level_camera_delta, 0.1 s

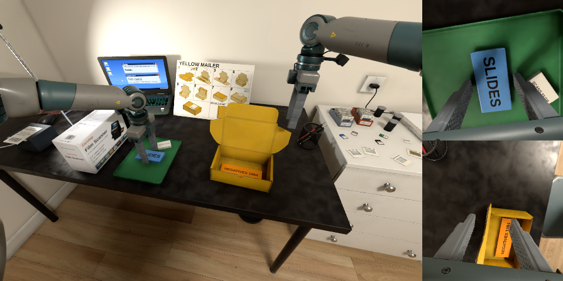R 272 339 509, -3 99 -12, -26 -12 -96, 60. L -260 535 545, 0 100 0, 20 0 98, 72. Base. Head 12 40. Camera 559, 0 65 76, 100 0 0

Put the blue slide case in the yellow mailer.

R500500500 L500505500500501500496 B500500500 E500500
